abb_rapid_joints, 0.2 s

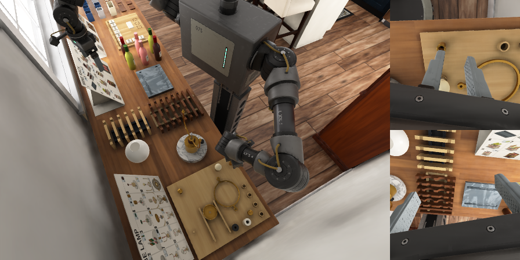R joints 140 40 -130 108 -75 33 149, 483 -344 465, 0 0 -100, 0 -100 0, 110. L joints 83 43 -127 132 -68 -22 143, 275 327 112, -17 12 -98, 56 83 0, 30. Torso joints 868. Base. Camera 678 430 1079, -36 -33 -87, -69 72 0
T_ROB_R: MoveAbsJ [139.5,40.3,-129.6,108.3,-75.2,32.7,149.4], vmax, fine, tool0;
T_ROB_R: g_MoveTo 110.0;
T_ROB_L: MoveAbsJ [82.8,42.8,-127.1,132.3,-68.4,-21.8,142.8], vmax, fine, tool0;
T_ROB_L: g_MoveTo 30.5;
Set_torso [867.8];
Set_base [0.0,0.0,0.0];

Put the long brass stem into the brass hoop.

T_ROB_R: MoveAbsJ [139.5,40.2,-129.5,108.4,-75.2,32.7,149.6], vmax, fine, tool0;
T_ROB_L: MoveAbsJ [78.3,39.1,-127.0,130.9,-67.4,-25.3,145.4], vmax, fine, tool0;
Set_base [-0.1,0.0,0.0];
